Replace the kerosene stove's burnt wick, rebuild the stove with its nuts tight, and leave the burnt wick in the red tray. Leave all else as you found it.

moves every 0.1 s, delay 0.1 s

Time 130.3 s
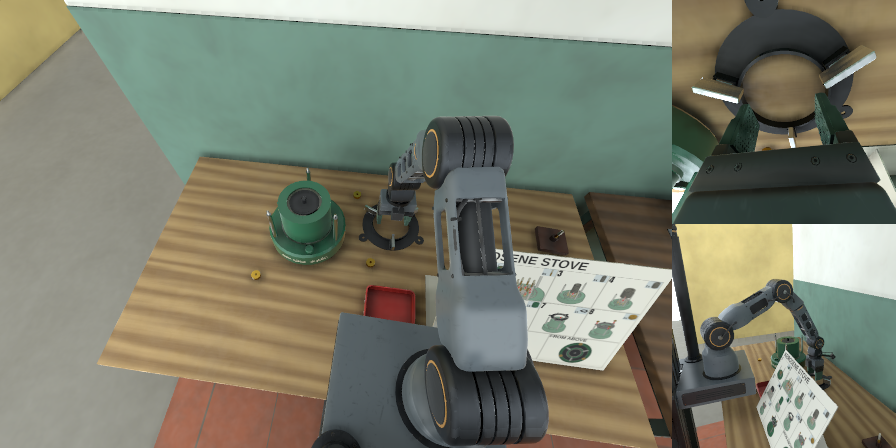C559 R539693374500600500600500494070e541575325 E509558

R478453498
R470458497
R464463496
R459468496
R456472496500500500500
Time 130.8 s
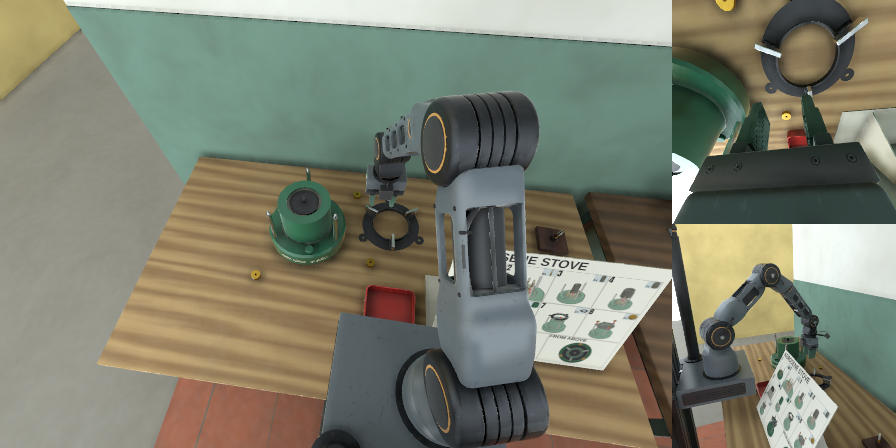C559 R526668373500600500600500494037e535560313 E509558

R453476496
R452480495
R451485494
R449488495500500500500
R448493495
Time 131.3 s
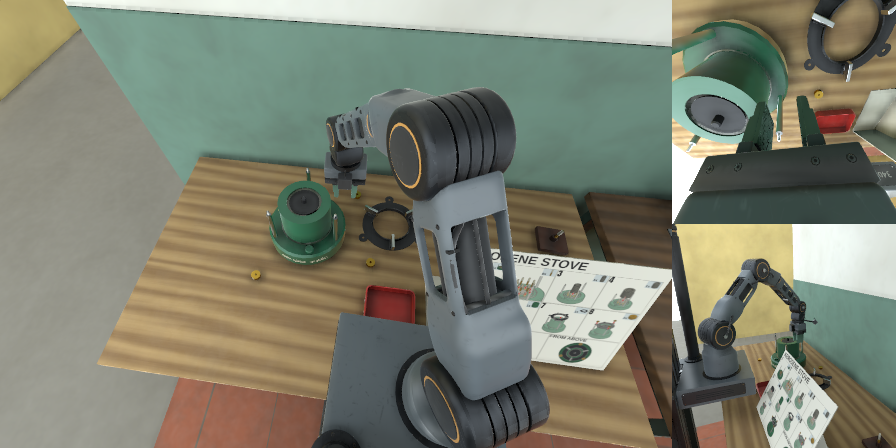C559 R497655370500600500600500494032e521556306 E509558

R451498495
R462502496
R474503497
R487502499
hold
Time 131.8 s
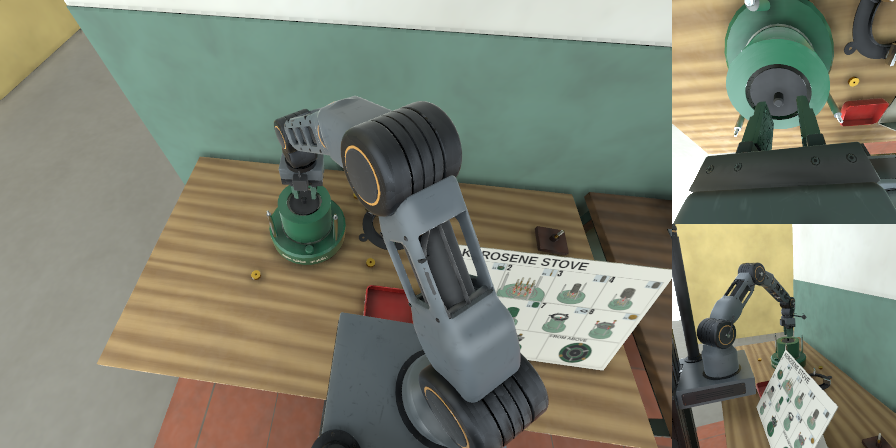C559 R477654367500600500600500494032e513560306 E509558

hold
R501500500
hold
hold
R501509499
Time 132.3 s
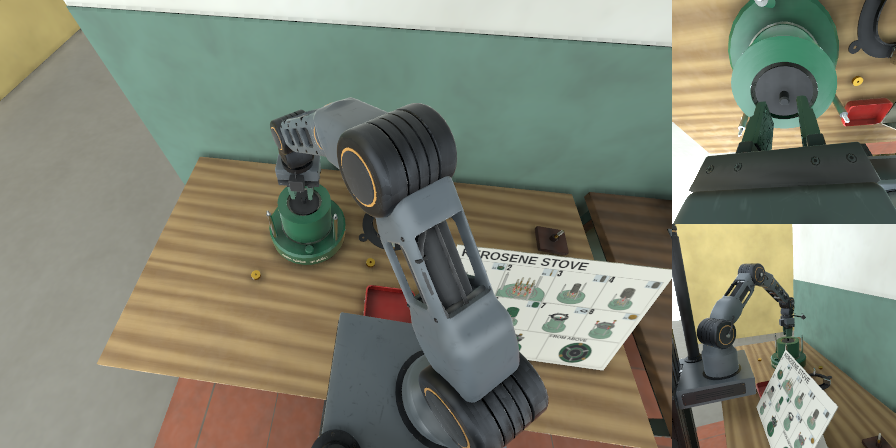C559 R476654367500600500600500494032e513560306 E509558

R501518499
R500519500
R500514500
R501507500
hold
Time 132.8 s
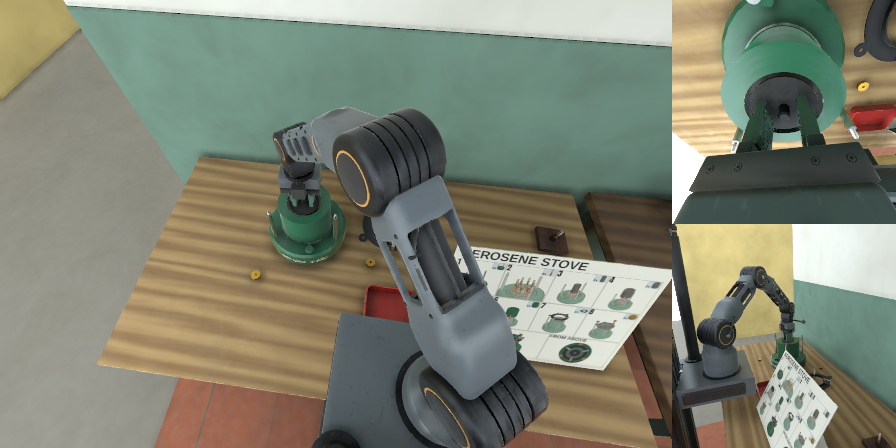C559 R476662367500600500600500494032e511564308 E509558

hold
R500500499500500500468
hold
R500500500
hold
hold
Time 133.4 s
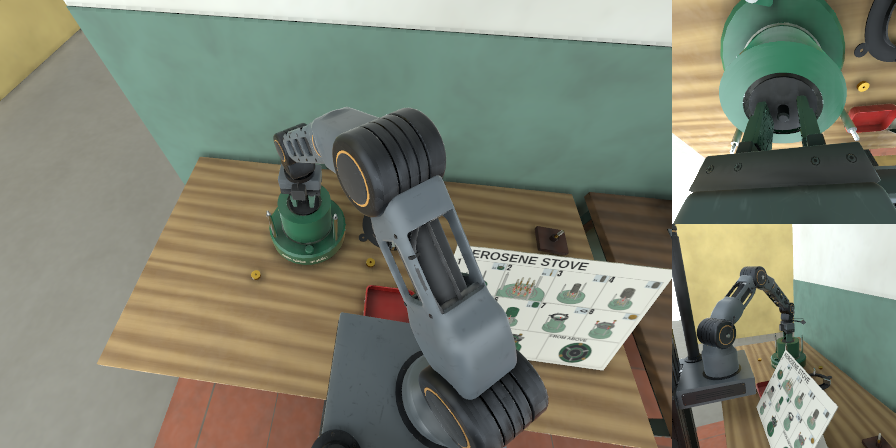C559 R476662367500600500600500494032e511564308 E509558

hold
hold
hold
hold
hold
R500487500
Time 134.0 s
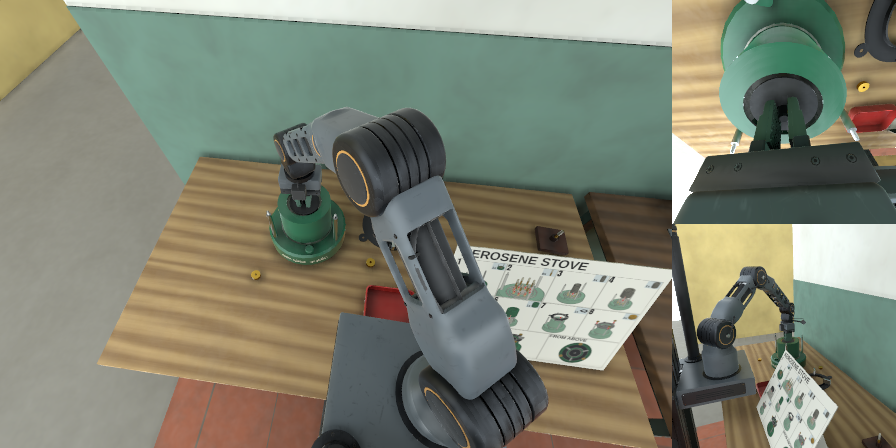C559 R476662367500600500600500494013e511564308 E509558

R500474500
R500471500
R500476500
R500486501
hold
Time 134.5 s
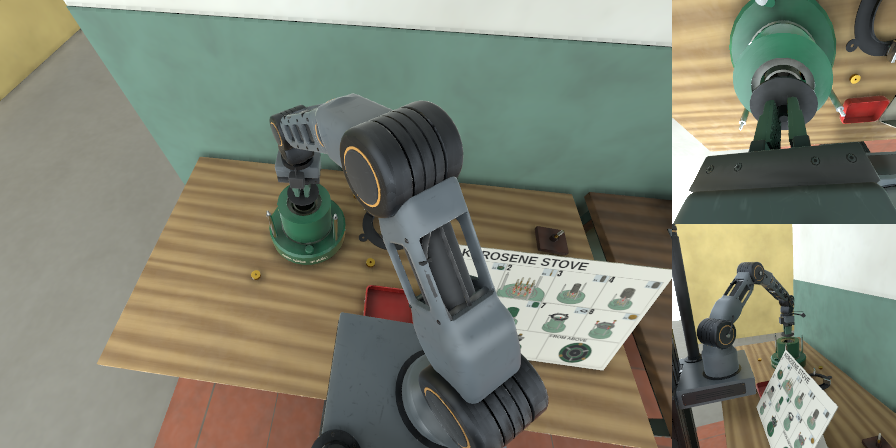C559 R476651367500600500600500494013e513559305 E509558

hold
R500500500
R497499499
R485498493
R470497486
R459495481
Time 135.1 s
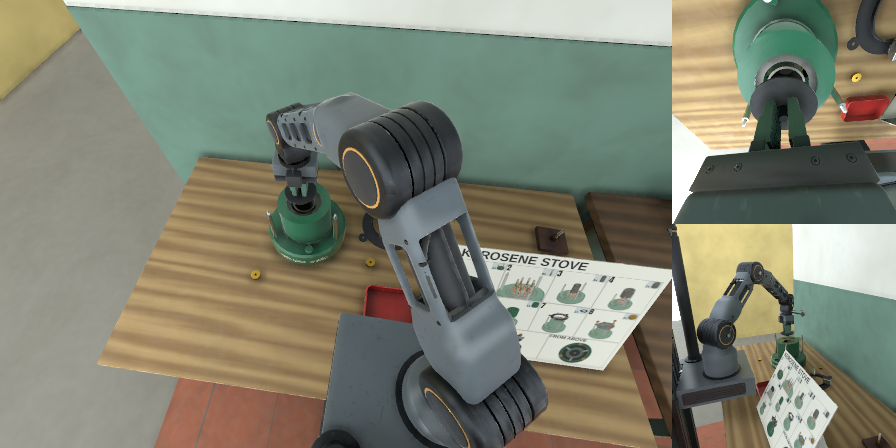C559 R473650366500600500600500494013e512559304 E509558

R453494479
R451496478
R451502478
R453512479
R457522481
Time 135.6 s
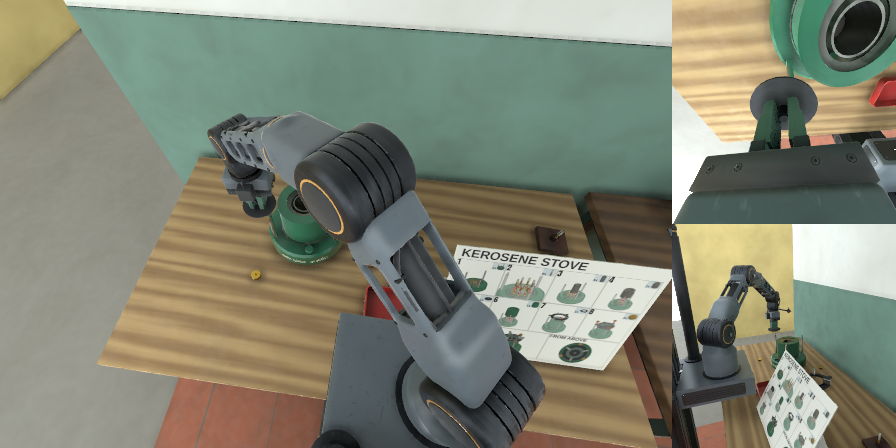C559 R448648355500600500600500494013e501563300 E509558

R465534484
R473543487
R481549491
R487552494
R493554497
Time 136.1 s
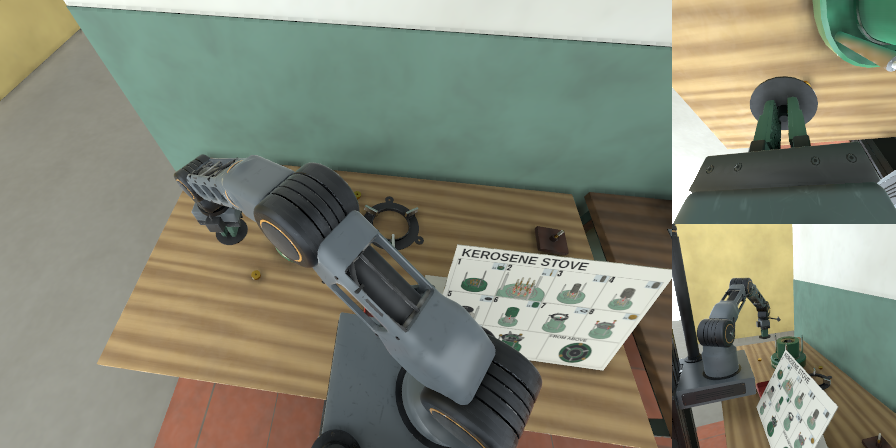C559 R429671346500600500600500494013e486583300 E509558

R497554499
R500550499
R501544500
R501532500
R501519500
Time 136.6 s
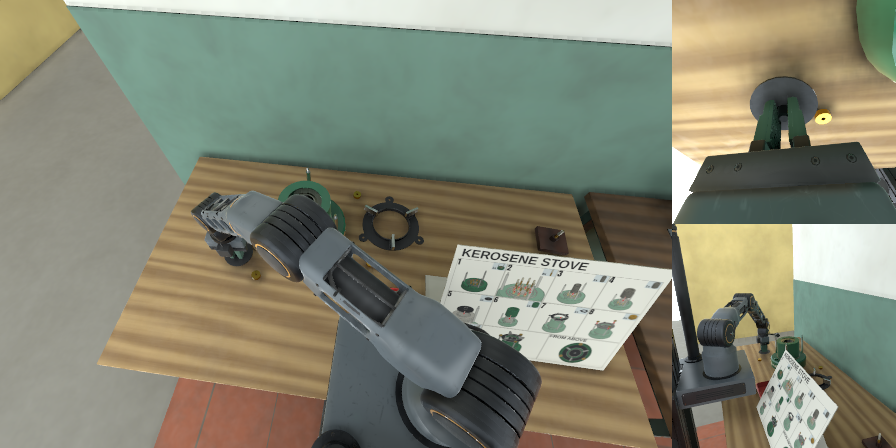C559 R427695345500600500600500494013e482598303 E509558

R501508500
hold
hold
R501503500500500500519
hold
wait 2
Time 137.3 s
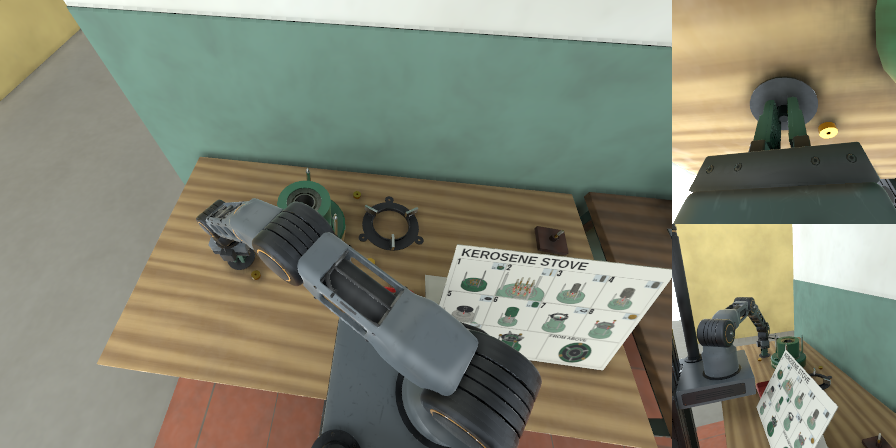C559 R427700345500600500600500494013e482602303 E509558

hold
hold
hold
hold
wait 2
R500485500
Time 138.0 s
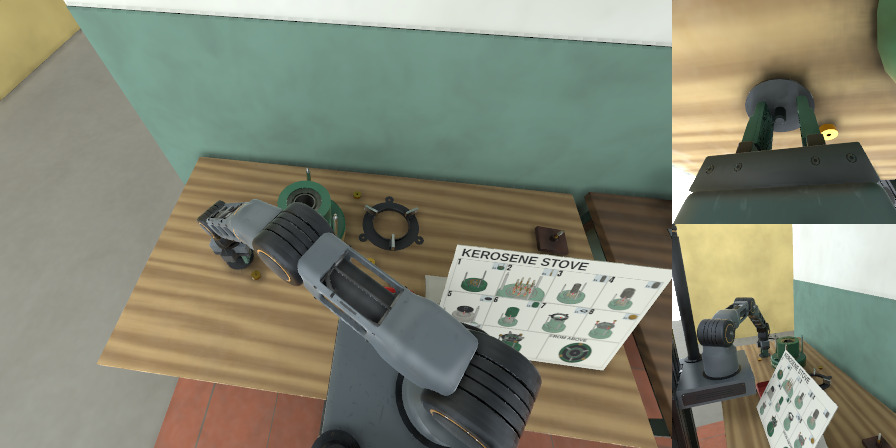C559 R428701345500600500600500494032e482602303 E509558

R500469500500500500475
R501457501
R503453502
R505450504
R509450504
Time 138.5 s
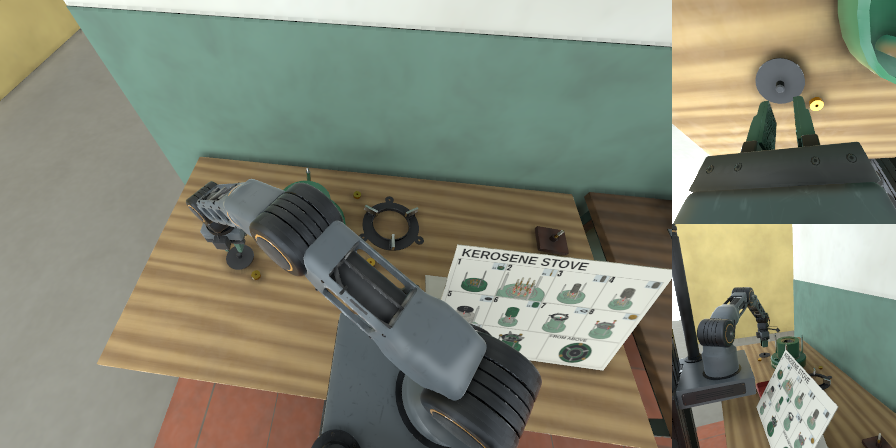C559 R429678346499600500600501494016e486585301 E509558

R514452506
R518454509
R525459512
R532465514
R538474517
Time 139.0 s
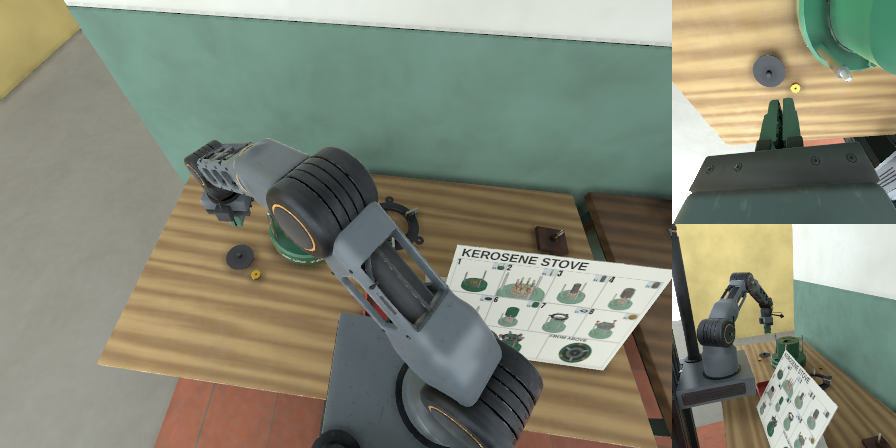C559 R441655351499600500600501494004e496567300 E509558

R542483520
R545493521
R546500520
R545506520
R542509519
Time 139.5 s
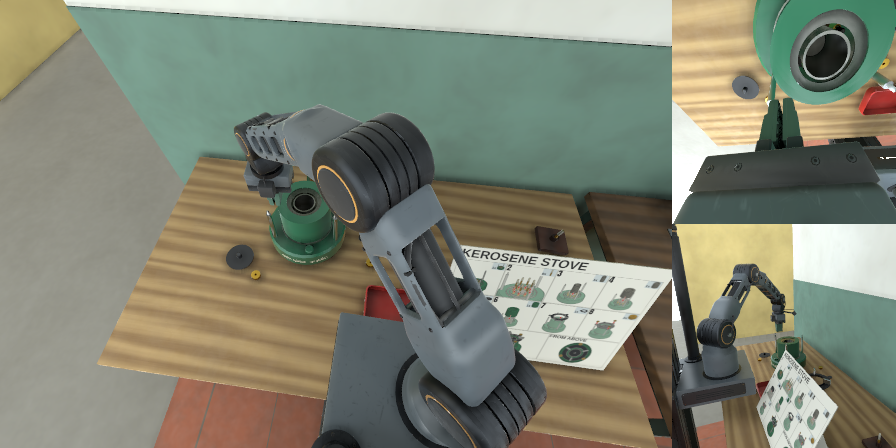C559 R463651361499600500600501494004e506561302 E509558

R533509515
R522506510
R511503504
hold
R500500500
